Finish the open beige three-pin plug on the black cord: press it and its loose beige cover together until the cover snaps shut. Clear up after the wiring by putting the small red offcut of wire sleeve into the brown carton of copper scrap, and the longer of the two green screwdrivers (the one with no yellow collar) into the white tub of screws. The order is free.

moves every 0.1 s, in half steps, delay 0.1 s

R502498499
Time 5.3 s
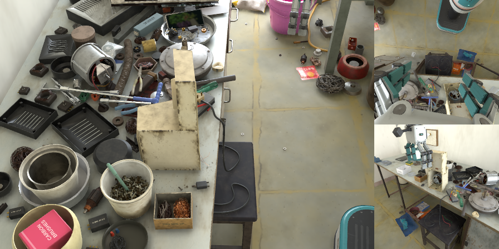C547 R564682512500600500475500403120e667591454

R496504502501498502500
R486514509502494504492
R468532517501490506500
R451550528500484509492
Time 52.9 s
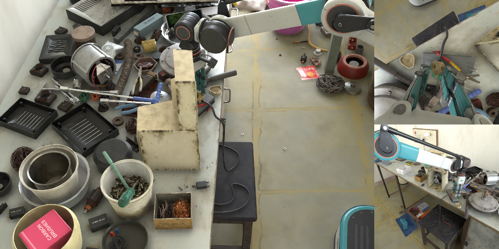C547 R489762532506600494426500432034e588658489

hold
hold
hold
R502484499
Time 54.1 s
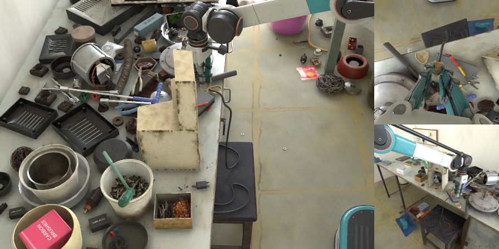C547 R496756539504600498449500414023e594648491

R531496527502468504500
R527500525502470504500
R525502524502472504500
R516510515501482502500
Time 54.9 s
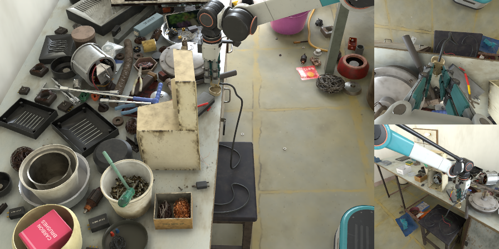C547 R504759547500600500478500402023e598645494

hold
hold
hold
R501496497
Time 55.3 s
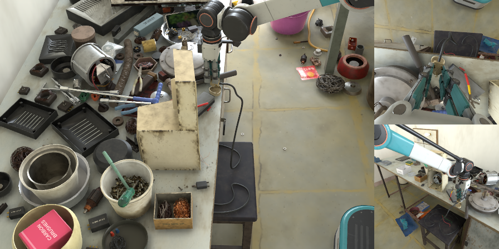C547 R504759547500600500478500403023e598645494

hold
hold
hold
hold
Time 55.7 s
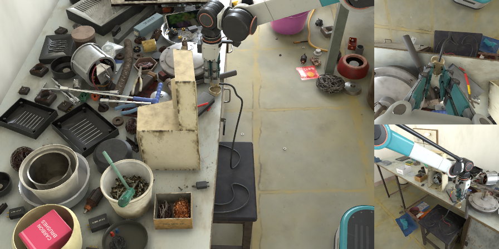C547 R504759547500600500478500403023e598645493

hold
hold
hold
hold
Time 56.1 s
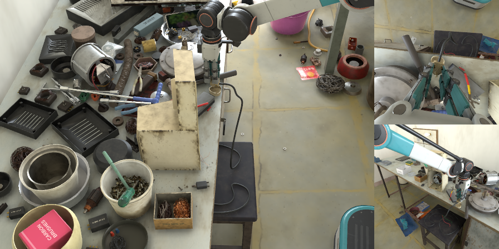C547 R504759547500600500478500403023e598645493

hold
hold
hold
hold
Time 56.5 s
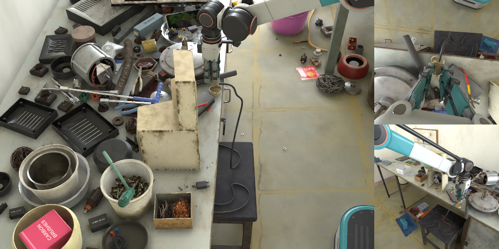C547 R504759547500600500478500403023e598645493

hold
hold
hold
hold
